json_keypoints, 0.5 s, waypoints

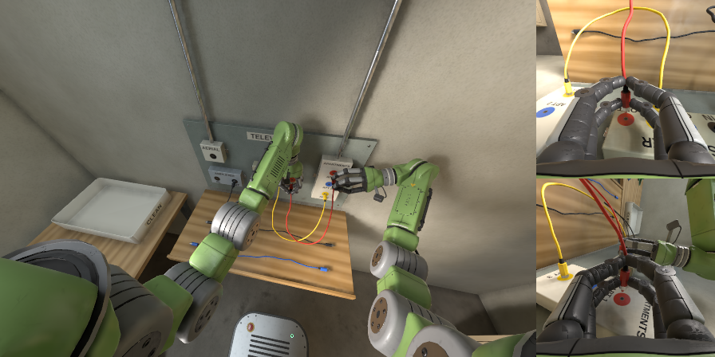R 574 -168 322, 0 93 -37, -12 37 92, 0, tips 18 -5 146, 18 5 146, -18 9 146, -18 -15 145. L 581 -8 253, -2 -13 -99, 5 99 -13, 0, tips 18 7 147, 18 -8 147, -18 -11 146, -18 13 146. Base. Head 9 48. Camera 112 11 828, 66 11 -75, 16 -99 0
{"right": {"points": [574.3, -279.4, 366.9, 575.1, -171.7, 313.1, 572.6, -164.3, 331.5], "thumb": [18.0, -4.6, 146.0], "index": [18.4, 5.1, 146.3], "middle": [-18.4, 8.6, 145.6], "ring": [-18.4, -14.9, 144.8]}, "left": {"points": [584.0, 7.6, 372.1, 581.7, 1.5, 251.9, 580.8, -18.3, 254.6], "thumb": [18.2, 6.6, 146.9], "index": [18.4, -7.9, 147.4], "middle": [-18.4, -10.7, 146.0], "ring": [-18.4, 12.6, 145.9]}, "base": [0.0, 0.0, 0.000], "head": [0.159, 0.839]}

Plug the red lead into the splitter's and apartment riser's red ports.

{"right": {"points": [594.7, -280.0, 367.8, 595.9, -172.6, 313.3, 593.3, -165.2, 331.7], "thumb": [18.0, 30.3, 119.6], "index": [18.4, -40.3, 106.2], "middle": [-18.4, -36.4, 107.9], "ring": [-18.4, 28.7, 113.1]}, "left": {"points": [603.6, 7.0, 372.4, 601.5, 1.0, 252.1, 600.6, -18.8, 254.8], "thumb": [18.3, -29.6, 120.1], "index": [18.4, 41.6, 103.8], "middle": [-18.4, 35.8, 107.9], "ring": [-18.4, -34.6, 109.2]}, "base": [-0.1, 0.0, 0.000], "head": [0.161, 0.837]}
